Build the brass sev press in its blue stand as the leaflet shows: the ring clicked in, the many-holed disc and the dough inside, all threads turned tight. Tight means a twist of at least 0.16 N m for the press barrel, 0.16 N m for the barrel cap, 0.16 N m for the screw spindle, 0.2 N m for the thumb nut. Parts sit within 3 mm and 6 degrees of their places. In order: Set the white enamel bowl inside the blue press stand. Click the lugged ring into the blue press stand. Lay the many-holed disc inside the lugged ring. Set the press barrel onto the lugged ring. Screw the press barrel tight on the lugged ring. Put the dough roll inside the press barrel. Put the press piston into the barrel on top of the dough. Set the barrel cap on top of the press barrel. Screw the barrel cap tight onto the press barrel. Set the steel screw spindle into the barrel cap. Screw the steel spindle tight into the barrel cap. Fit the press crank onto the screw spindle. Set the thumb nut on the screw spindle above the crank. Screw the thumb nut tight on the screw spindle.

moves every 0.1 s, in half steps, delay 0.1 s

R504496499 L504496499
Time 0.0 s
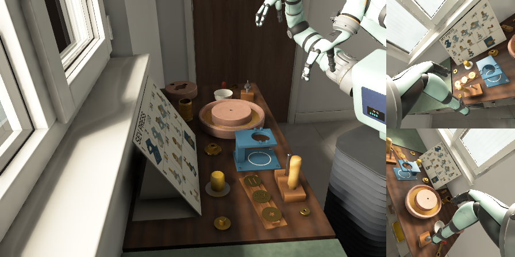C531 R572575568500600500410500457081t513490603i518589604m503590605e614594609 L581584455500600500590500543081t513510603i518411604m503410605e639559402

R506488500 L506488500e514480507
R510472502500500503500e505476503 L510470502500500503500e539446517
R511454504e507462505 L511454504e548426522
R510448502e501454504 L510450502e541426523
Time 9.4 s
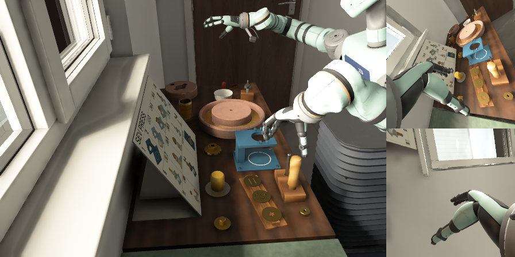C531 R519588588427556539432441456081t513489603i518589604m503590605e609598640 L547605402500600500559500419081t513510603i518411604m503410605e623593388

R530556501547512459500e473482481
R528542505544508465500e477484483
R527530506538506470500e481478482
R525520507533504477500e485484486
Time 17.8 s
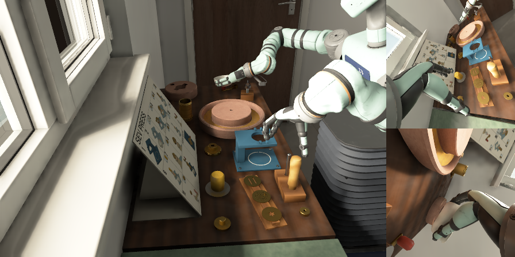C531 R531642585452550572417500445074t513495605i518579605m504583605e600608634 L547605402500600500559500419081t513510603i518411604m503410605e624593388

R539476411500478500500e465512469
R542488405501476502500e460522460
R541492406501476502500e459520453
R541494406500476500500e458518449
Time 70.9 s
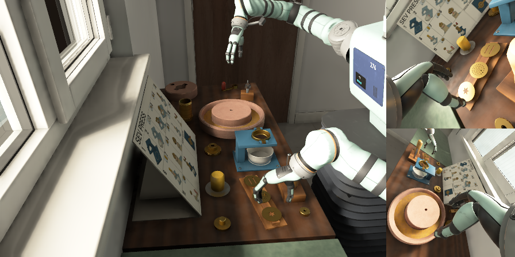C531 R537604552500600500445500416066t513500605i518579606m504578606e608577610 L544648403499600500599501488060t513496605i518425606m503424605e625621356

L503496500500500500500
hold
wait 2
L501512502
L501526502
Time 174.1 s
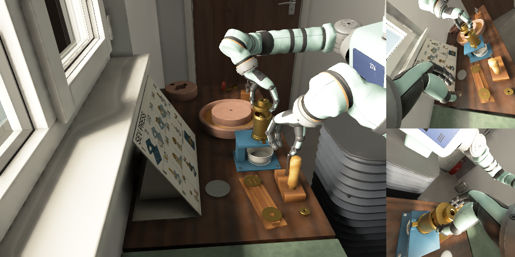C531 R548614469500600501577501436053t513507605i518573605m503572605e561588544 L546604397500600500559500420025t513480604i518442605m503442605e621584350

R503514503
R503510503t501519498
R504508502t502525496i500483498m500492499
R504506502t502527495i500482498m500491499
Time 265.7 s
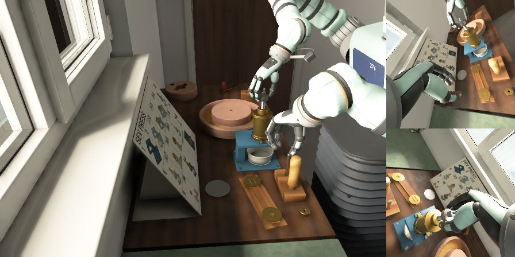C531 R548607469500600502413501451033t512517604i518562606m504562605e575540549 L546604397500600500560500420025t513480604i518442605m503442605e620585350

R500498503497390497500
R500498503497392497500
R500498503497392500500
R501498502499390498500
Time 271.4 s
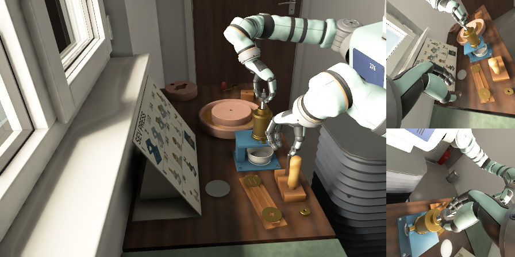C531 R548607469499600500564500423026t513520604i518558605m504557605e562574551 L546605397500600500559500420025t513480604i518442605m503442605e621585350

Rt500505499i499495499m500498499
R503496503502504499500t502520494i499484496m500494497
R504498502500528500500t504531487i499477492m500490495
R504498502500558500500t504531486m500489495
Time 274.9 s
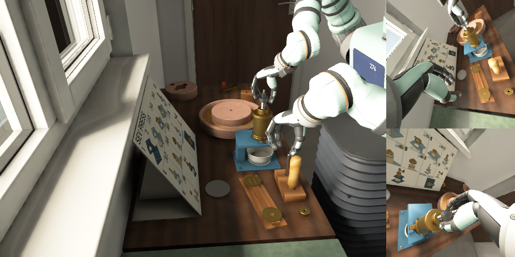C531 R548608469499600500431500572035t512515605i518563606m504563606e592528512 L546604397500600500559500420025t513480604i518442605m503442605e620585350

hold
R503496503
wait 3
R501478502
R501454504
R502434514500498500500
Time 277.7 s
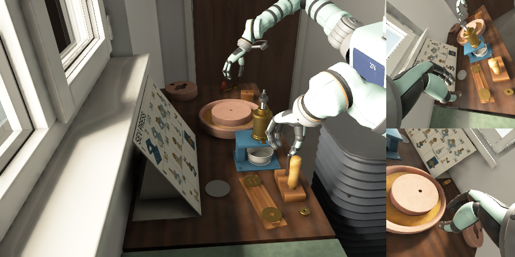C531 R537628565501600499409500459035t512516605i518563606m504563606e618561610 L546604398500600500559500420025t513480604i518442605m503442605e620585350

R489534600503464500500
R489536597501462502500
R489534594501464502500
R490526577501470502500
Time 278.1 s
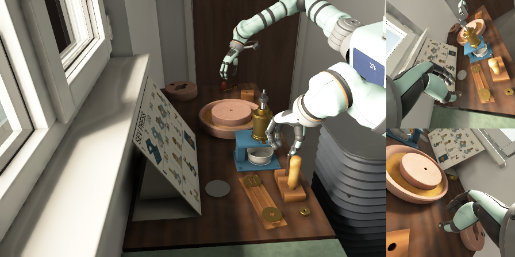C531 R535636587501600500423500436035t512516605i518563606m504563606e619564611 L546604398500600500559500420025t513480604i518442605m503442605e620585350

R493518559501476502500
R494516551501478502500e479538503
R495518552501478502500e481562509
R496522562500478500500e478582506 Le494504502
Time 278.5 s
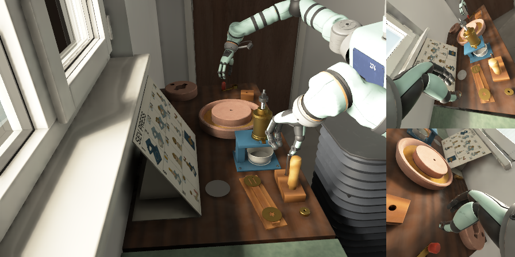C531 R532641601500600500437500422035t512516605i518563606m504563606e613570611 L546604398500600500559500420025t513480604i518442605m503442605e620585350

R494524569500476500500e469586498
R496522559500480500500e465572491
R499514541502486499500e470550487
R500504521503492500500
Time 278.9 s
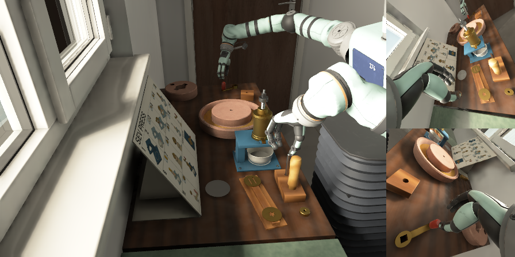C531 R531646614500600499450499413035t512516605i518563606m504563606e608586611 L545604398500600500560500420025t513480604i518442605m503442605e620585350

hold
hold
hold
hold
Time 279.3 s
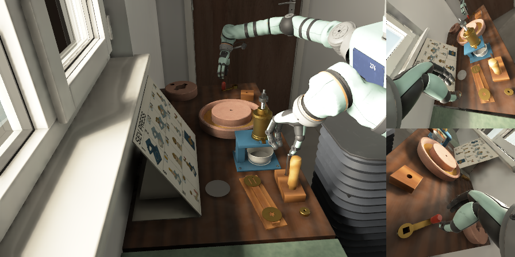C531 R531647616500600500452500412035t512516605i518563606m504563606e605589610 L546604398500600500559500420025t513480604i518442605m503442605e620585350

R502498499
hold
R502496496
R503496495
hold
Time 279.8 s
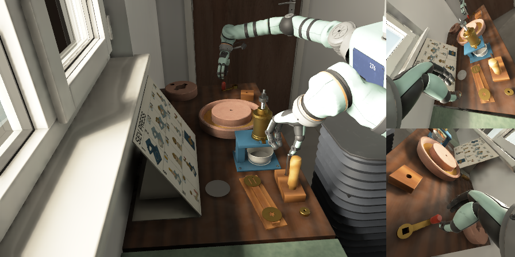C531 R531647615500600500452500412035t512516605i518563606m504563606e605589610 L546604398500600500559500420025t513480604i518442605m503442605e620585350

hold
R500510497
R499524496e490530495
R500532497e493538495
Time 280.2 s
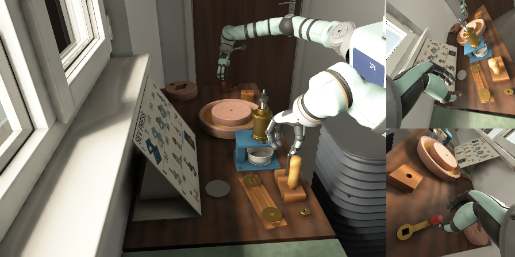C531 R531649615500600500452500412035t512516605i518563606m504563606e605589610 L546604398500600500559500420025t513480604i518442605m503442605e620585350

R502536499e492536494
R502534499e491534492
R503530500500500500500e492532491
R504526499e493528492
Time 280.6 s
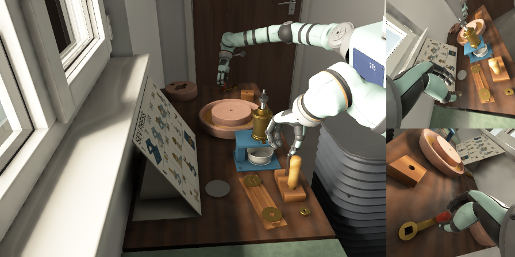C531 R531657615500600500452500412035t512516605i518563606m504563606e604597609 L546604398500600500560500420025t513480604i518442605m503442605e620585350

R503518497e495520494
R502506499
hold
hold
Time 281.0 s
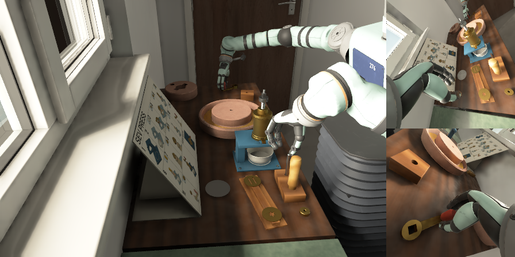C531 R531661615500600500452500412035t512516605i518563606m504563606e604601608 L546604398500600500559500420025t513480604i518442605m503442605e620585350

Rt500503500i500497500m500496500
Rt500505500i500494500m500494500
Rt500505500m500494500
Rt500505500i500494500m500494500
Rt500505500i500494500m500494500
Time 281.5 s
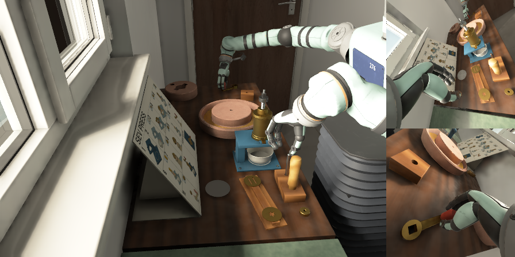C531 R531661615500600500452500412025t513520605i518557606m504557606e604601608 L546604398500600500559500420025t513480604i518442605m503442605e620585350

Rt500505500i500494500m500494500
Rt500505500i500494500m500494500
Rt500501499i500498499m500499499
Rt501508498i499494498m500497498
Rt502516495i499490496m500495497
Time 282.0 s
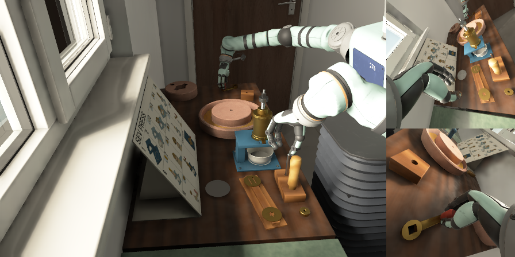C531 R531661615500600500452500412016t513523605i518552606m504552606e604601608 L546604398500600500559500420025t513480604i518442605m503442605e620585350

Rt502521493i499487495m500494497
Rt502519493e496512495
Rt502520493i499487495m500493497
hold
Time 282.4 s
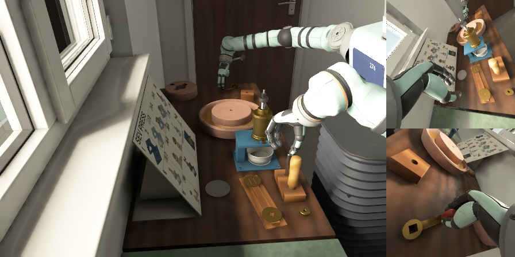C531 R531661615500600500452500412013t513526604i517551605m503551605e604602608 L546604398500600500559500420025t513480604i518442605m503442605e620585350

hold
Re497512497
hold
hold
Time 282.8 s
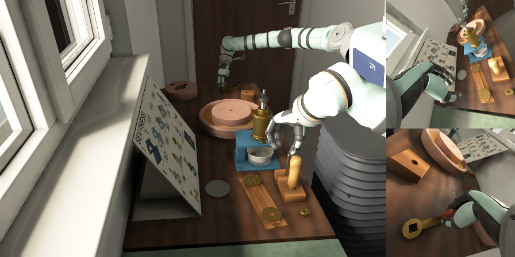C531 R531661615500600500452500412013t513525604i517551605m503551605e604603608 L546604398500600500559500420025t513480604i518442605m503442605e620585350

R502496499
Re496510495
hold
hold
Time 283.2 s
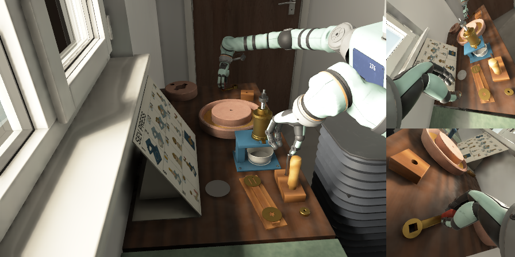C531 R531661615500600500452500412013t513525604i517551605m503551605e604604608 L546604398500600500559500420025t513480604i518442605m503442605e620585350

hold
Rt501519493i500486495
hold
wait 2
R505476496
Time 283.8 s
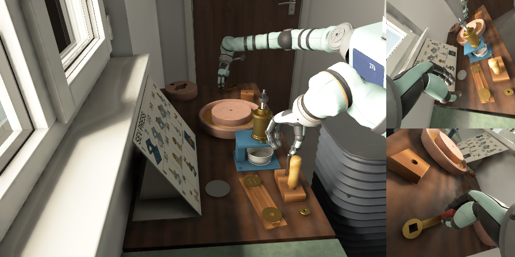C531 R531661615500600500452500412013t513525604i517551605m503551605e604604608 L546604398500600500559500420025t513480604i518442605m503442605e620585350

R504456486
R506444458500502500500
R511440430500504500500
R515438413
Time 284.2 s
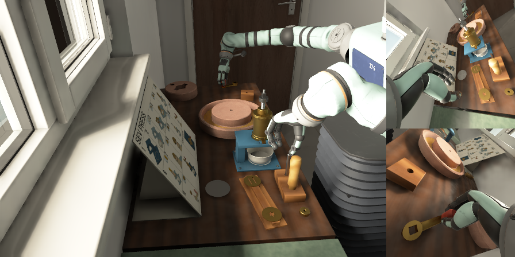C531 R531654611500600500452500412013t512525604i517551605m503551605e608600610 L546604398500600500559500420025t513480604i518442605m503442605e620585350

R515438407497504500500
R512440407497504500500
R512440407497504500500
R511438409
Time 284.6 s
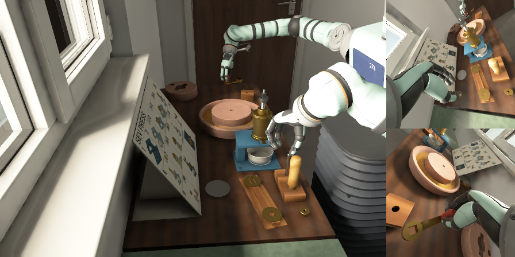C531 R533641591500600501449501414013t512525604i517551605m503551605e615591614 L546604398500600500559500420025t513480604i518442605m503442605e620585350

R512438410497502500500
R512438407498504501500
R511438409500504500500
R512440413e477486491
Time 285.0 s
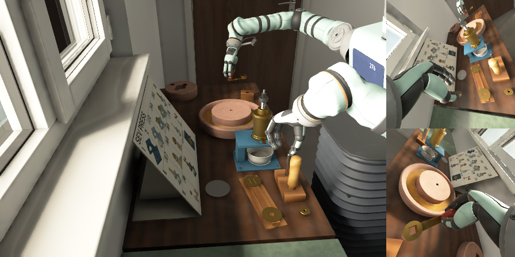C531 R535629571500600500447500415013t512525604i517551605m503551605e615584614 L546604398500600500559500420025t513480604i518442605m503442605e620585350

R510446420497502500500e472490490
R508458440
R507472459498502501500
R504482480
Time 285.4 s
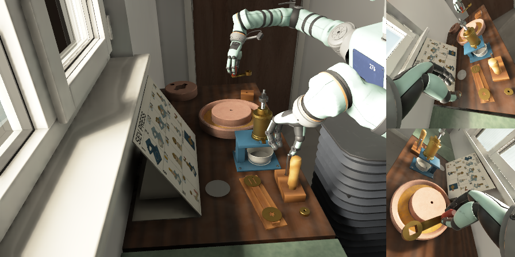C531 R537618555500600500445500416013t512525604i517551605m503551605e610581612 L546605398500600500559500420025t513480604i518442605m503442605e620585350

Rt501520493m501494498
R503496500
hold
hold
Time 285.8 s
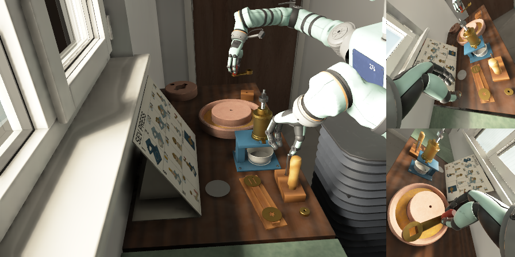C531 R537617552500600500445500417013t512525604i517551605m503551605e609581611 L546604398500600500559500420025t513480604i518442605m503442605e620585350

hold
hold
R503498503
hold
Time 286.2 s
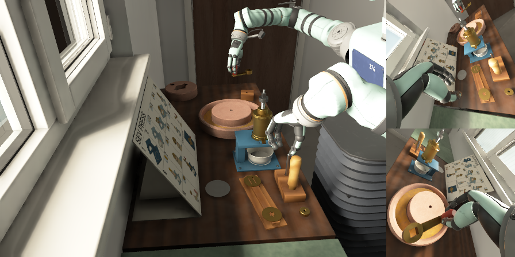C531 R537617552499600500445499417013t511525604i517550605m504551605e609581611 L546604398500600500559500420025t513480604i518442605m503442605e620585350

hold
hold
B496502500
B486508500
R506492498500500500500 B473516501
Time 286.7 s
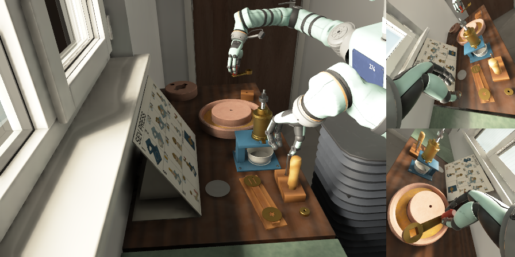C531 R537617552500600500445500417013t511525604i517550605m504551605e610581611 L546605398500600500560500420025t513480604i518442605m503442605e621585349

B464521501
B463522501
B470518501
B483510501
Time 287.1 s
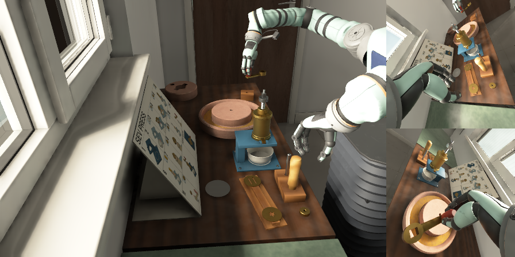C531 R552616543499600500445499417013t511525604i517550605m504551605e624581603 L562604389499600500560500420025t513480604i518442605m503442605e636585341

Rt503520493
hold
hold
R509492498
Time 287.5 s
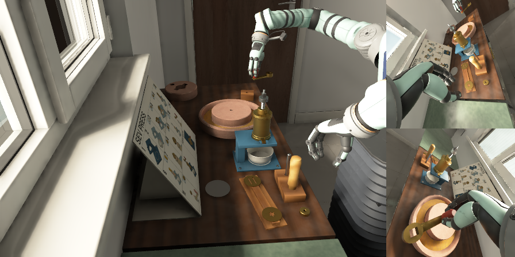C531 R554617541500600499445500416013t511525604i517550605m504551605e627582601 L564605387500600500560500420025t513480604i518442605m503442605e639585339

hold
hold
hold
hold
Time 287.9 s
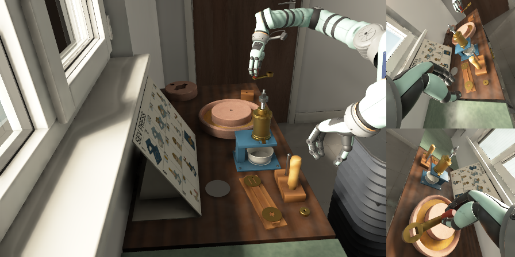C531 R556616541499600500445499416013t511525604i517551605m504551605e628581601 L566604386500600500560500420025t513480604i518442605m503442605e640585339

hold
R503494500
R506478498
R505464493500504500500
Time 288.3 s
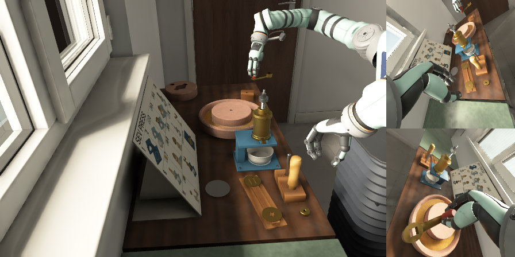C531 R555617541500600500445500416013t511525604i517551605m504551605e628581601 L564604387500600500560500420025t513480604i518442605m503442605e640585339

R500464482500518500500t504520493
R496472471500530500500
R497478466500536500500
R498478464500536500500
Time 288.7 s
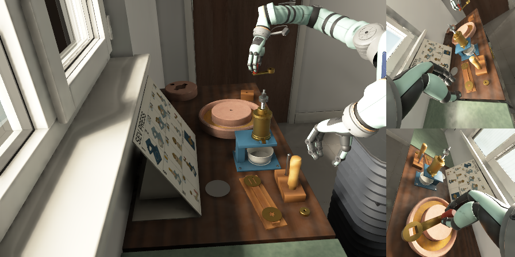C531 R555610538500600500435500424013t512525604i517551605m504551605e626579600 L565604387500600500560500420025t513480604i518442605m503442605e640585339

R498476464500536500500
R498476464500536500500
R498478464498536501500
R497478463498536501500
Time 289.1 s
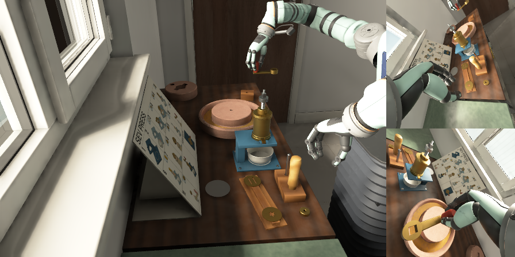C531 R553606530500600500417500445013t513525604i517551605m504551605e621577597 L565604387500600500560500420025t513480604i518442605m503442605e640585339

R498478462500536500500
R498478464500536500500
R498476464500536500500
R498476464500536500500
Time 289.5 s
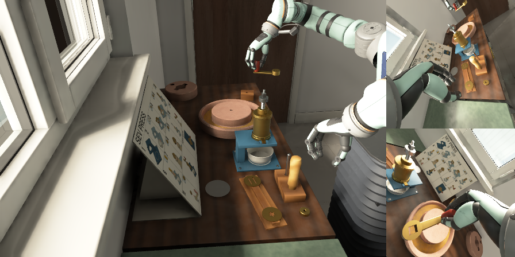C531 R552602522500600500405500469013t513525604i517551605m504551605e612574592 L565604387500600500560500420025t513480604i518442605m503442605e640585339

R498478464500536500500
R497478463498538501500
R497476463498538501500
R498476464500536500500
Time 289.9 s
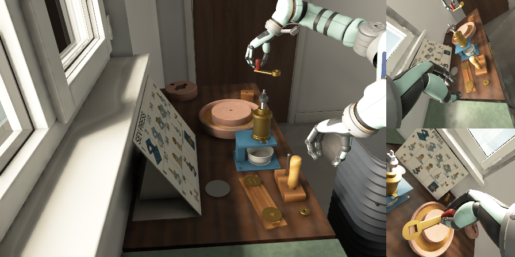C531 R551598514500600500400500497013t513525604i517551605m504551605e603569583 L565604387500600500560500420025t513480604i518442605m503442605e640585339

R498478464500536500500
R498478464500536500500
R498478464500536500500
R498476464498536501500
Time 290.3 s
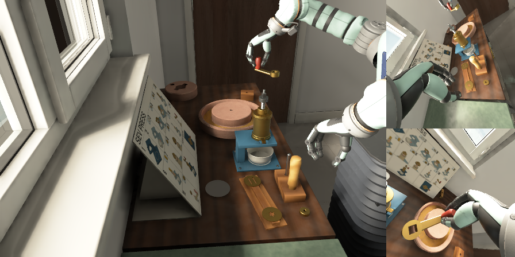C531 R550594505500600500403500525013t513525604i517551605m504551605e596559571 L565604386500600500560500420025t513480604i518442605m503442605e640585339

R498476464498536501500
R500478466500536500500
R500478466500536500500
R498476464500536500500
